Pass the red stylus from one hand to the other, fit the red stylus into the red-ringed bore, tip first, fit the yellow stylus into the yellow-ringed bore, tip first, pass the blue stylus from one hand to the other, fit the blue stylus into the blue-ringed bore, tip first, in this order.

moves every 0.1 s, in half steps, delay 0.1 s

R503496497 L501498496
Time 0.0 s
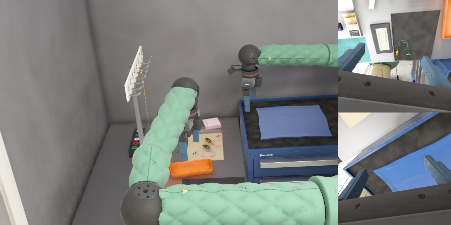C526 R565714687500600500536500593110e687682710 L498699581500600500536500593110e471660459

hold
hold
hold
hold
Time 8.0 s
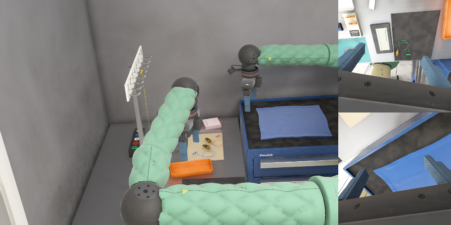C526 R565714687500600500536500593110e687682710 L498699581500600500536500593110e471660459

hold
hold
hold
hold
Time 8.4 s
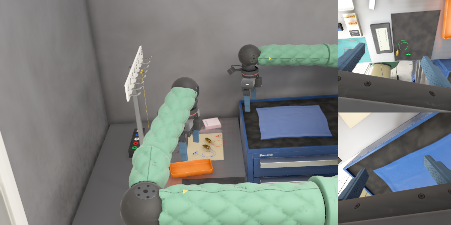C526 R565714687500600500536500593110e687682710 L498699581500600500536500593110e471660459

hold
hold
hold
hold
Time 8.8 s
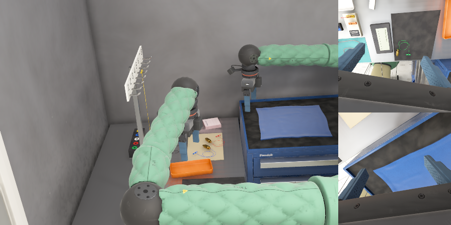C526 R565714687500600500536500593110e687682710 L498699581500600500536500593110e471660459

hold
hold
hold
hold
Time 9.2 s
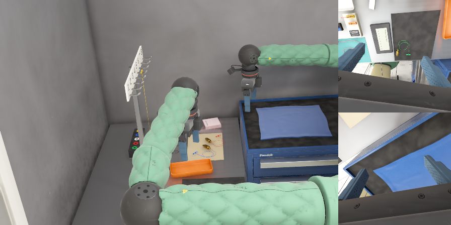C526 R565714687500600500536500593110e687682710 L498699581500600500536500593110e471660459

hold
hold
hold
hold
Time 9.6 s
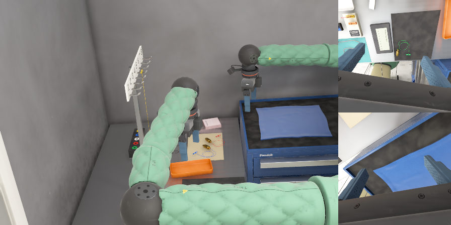C526 R565714687500600500536500593110e687682710 L498699581500600500536500593110e471660459

hold
hold
hold
hold
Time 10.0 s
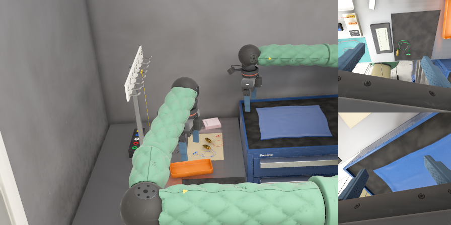C526 R565714687500600500536500593110e687682710 L498699581500600500536500593110e471660459

hold
hold
hold
hold
